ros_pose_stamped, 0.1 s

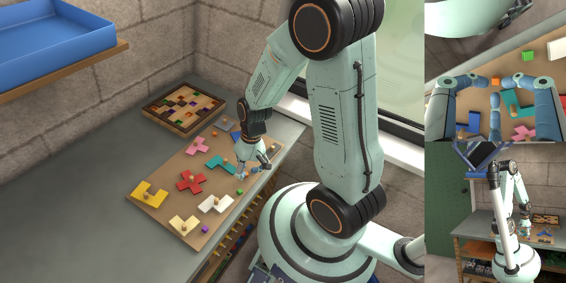R -167 -263 34, -3 6 -100, 46 -88 -7, 25, tips 0 -21 132, 18 10 132, -18 11 133. Base. Camera 430 -88 737, -64 -33 -69, -51 86 7
pose: {position: {x: -0.1671, y: -0.2628, z: 0.0341}, orientation: {x: -0.970, y: -0.240, z: 0.007, w: 0.033}}
gripper: {position: 0.0254}
thumb: {thumb_x: 0.0000, thumb_y: -0.0209, thumb_z: 0.1324}
index: {index_x: 0.0177, index_y: 0.0104, index_z: 0.1321}
middle: {middle_x: -0.0178, middle_y: 0.0106, middle_z: 0.1327}
base: {forward: 0.0000, left: 0.0000, turn_left: 0.000}

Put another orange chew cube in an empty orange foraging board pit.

pose: {position: {x: -0.1666, y: -0.2627, z: 0.0271}, orientation: {x: -0.970, y: -0.240, z: 0.006, w: 0.033}}
gripper: {position: 0.0233}
thumb: {thumb_x: 0.0000, thumb_y: -0.0189, thumb_z: 0.1319}
index: {index_x: 0.0162, index_y: 0.0095, index_z: 0.1316}
middle: {middle_x: -0.0158, middle_y: 0.0091, middle_z: 0.1317}
base: {forward: 0.0002, left: 0.0002, turn_left: 0.000}
